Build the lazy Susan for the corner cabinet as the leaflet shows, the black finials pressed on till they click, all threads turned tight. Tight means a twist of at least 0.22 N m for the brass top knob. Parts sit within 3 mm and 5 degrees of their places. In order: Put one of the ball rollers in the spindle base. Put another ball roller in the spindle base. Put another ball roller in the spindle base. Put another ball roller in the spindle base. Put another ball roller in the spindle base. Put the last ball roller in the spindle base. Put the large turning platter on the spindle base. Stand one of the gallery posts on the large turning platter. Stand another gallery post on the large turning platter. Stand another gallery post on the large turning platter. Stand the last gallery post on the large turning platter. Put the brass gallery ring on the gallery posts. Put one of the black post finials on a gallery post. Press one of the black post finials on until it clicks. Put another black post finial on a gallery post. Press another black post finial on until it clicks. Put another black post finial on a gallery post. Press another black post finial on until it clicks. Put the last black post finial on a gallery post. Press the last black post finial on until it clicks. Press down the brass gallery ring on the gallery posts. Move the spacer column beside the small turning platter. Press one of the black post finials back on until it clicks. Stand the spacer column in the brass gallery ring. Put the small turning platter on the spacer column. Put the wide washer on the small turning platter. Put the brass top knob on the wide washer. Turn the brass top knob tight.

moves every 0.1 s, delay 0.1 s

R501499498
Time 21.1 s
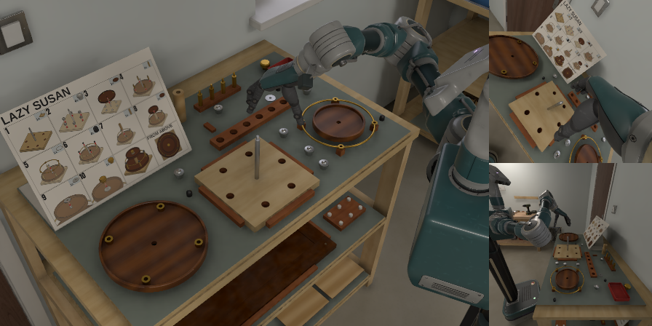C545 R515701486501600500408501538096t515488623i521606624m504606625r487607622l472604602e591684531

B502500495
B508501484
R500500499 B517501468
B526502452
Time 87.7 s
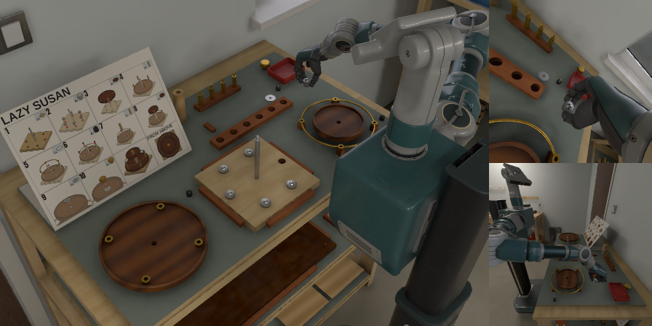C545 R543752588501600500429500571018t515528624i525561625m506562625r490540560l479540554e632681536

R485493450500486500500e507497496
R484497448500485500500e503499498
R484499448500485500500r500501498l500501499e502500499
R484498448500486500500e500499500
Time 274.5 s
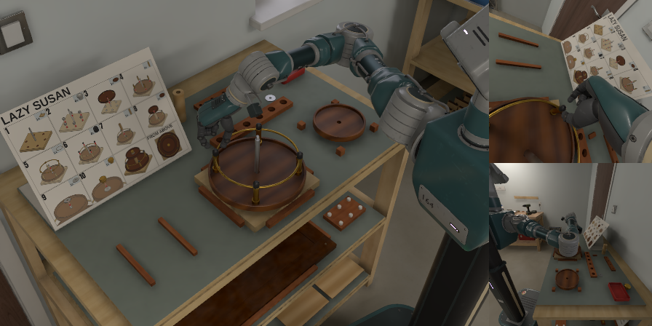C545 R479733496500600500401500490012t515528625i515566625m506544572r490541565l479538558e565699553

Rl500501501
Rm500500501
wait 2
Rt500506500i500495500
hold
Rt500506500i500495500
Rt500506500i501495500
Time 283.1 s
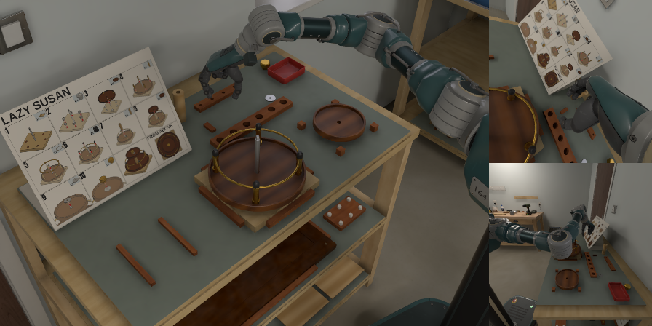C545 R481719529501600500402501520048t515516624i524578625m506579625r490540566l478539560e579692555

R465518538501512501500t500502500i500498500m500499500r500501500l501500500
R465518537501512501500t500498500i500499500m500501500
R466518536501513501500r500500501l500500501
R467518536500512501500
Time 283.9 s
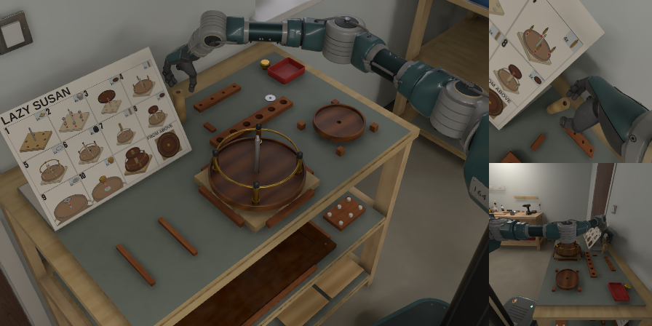C545 R452735558501600499414501551046t515516624i524577625m506578625r490541566l479539560e557688542

R500501502
R502499500501500501500
hold
hold
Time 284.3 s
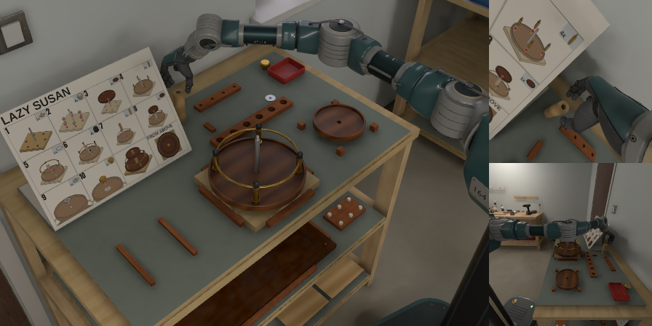C545 R450737560500600500415500552046t515516624i524577625m506578625r490541566l479539560e555688540

hold
hold
hold
R502498498
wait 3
Rt500499500i500502500m500499500e498498497
Rt500493501i498509501m499490497
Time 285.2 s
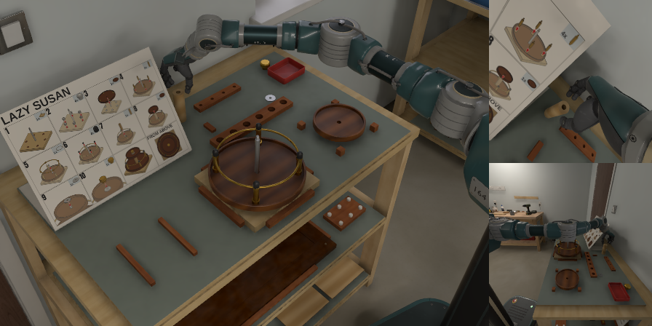C545 R450737560500600500415500552046t515516624i524577625m506578625r490541566l479539560e555688540

Rt500483501i496518501m499472478
Rt500476500i493524499m500470463
Rt500481498i494516498m500479458
Rt500487498i495511497m501492475
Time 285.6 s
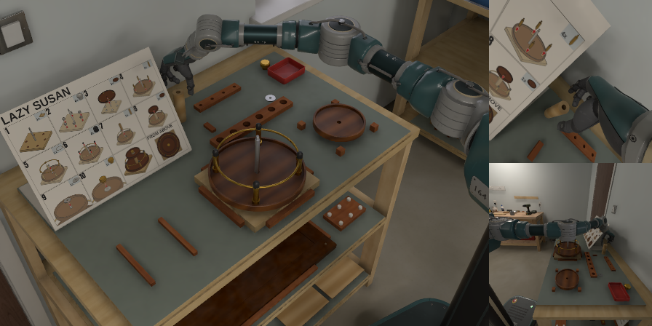C545 R450737560500600500415500552057t515501625i520595627m505551604r490541566l479539560e555687540

Rm501499487
Ri499503499m500499494
hold
R503493498t500509501i500495502
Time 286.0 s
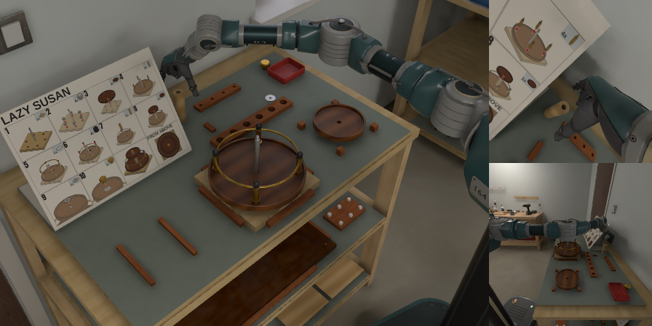C545 R450737560500600500415500552072t515488623i515606624m506544577r490541566l479539560e555687540

R505482497500499500500t500515501i500489502m500500499
R514478489500495500500t500515501i500489502
R528486478500490500500t500512500i500488500
R539494469500487500500t500512500i500490500
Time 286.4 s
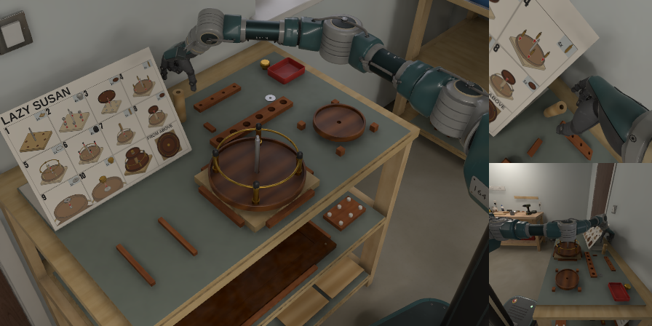C545 R452732558500600500413500550053t515502624i515596626m506544574r490541566l479539560e558687542

R543498466500485500500t500514500i500490500
R542499465499484500500t500513500i500489500e538511519
R542500465499484500500t500510500i500490500e535513515
R542500464499485499500t500508500i500490500e532512512
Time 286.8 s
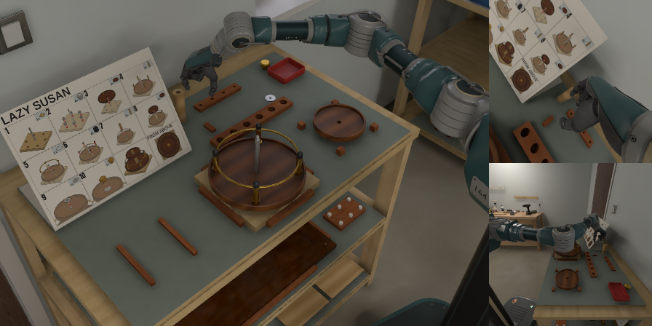C545 R469731545499600501405499531032t515516625i515583626m506544574r490541566l479539560e575690553

R542499464500485499500t500508500i500488500e530510510
R542500464500484499500t500500499i500496499
R542501465499484499500t501510497i501486497m500500498r500500498l500500498
R542500465499484499500t500503500i500495500m501500500r500499500l500501500
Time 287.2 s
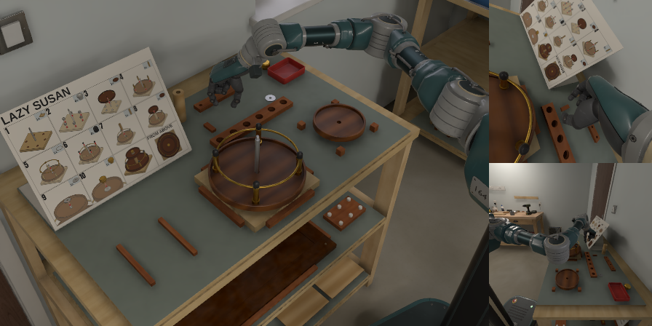C545 R486731531499600501400499509017t515525624i515570626m506543574r490541566l479539560e588695558

R542500465499484499500t501506499i501493499r500500499l500500499e526509504
R542500465499484500500t501513497i502487496m500500498r500500498l500500498e526509503
R541500465500484500500t500497500i500501500m499500501r500500501l500500501e524510502
R542500465500485499500t500504499i500495499m499500499r499500500l501500500
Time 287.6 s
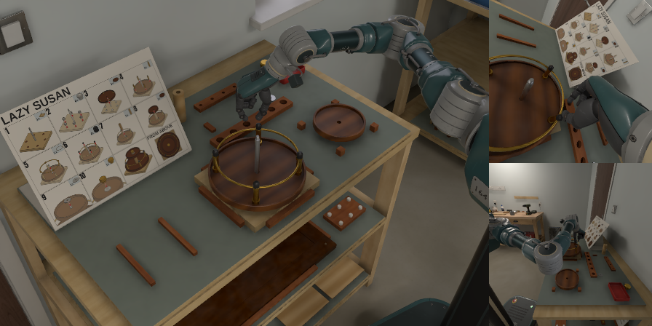C545 R502731519499600500401499489008t515530623i516563625m507543574r490540565l479539559e600698560

R542500464499485499500t499492503i498509503m500500502r500500502l500500502
R541500465499485499500e519506500
R539500466500485499500i499506502e516507500
R533502471500487499500e512505499
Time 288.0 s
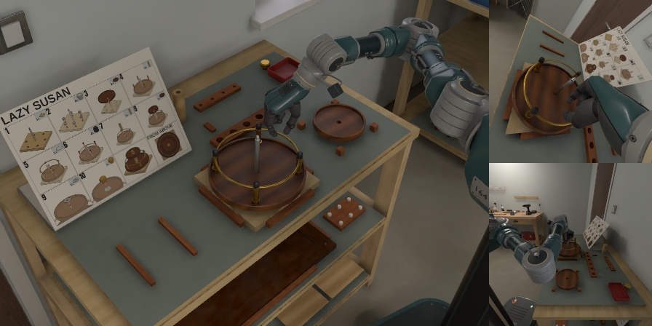C545 R522731503499600500406499466009t515530624i516563625m506543574r490540566l479539559e609701561

R522506480500491499500
R512507489499495499500
R505504495
hold
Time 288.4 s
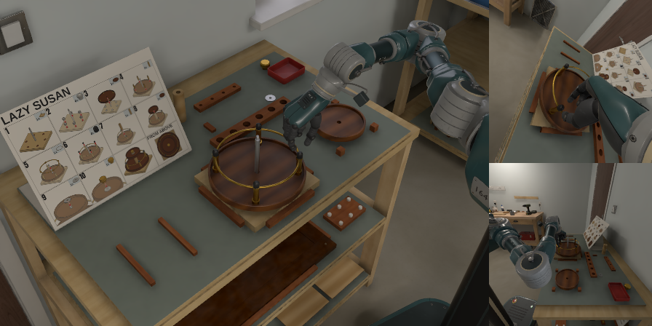C545 R532732495500600500412500453011t515528625i515565626m506543574r490540566l478539560e613702561

hold
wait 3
R500500499
R499501499
hold
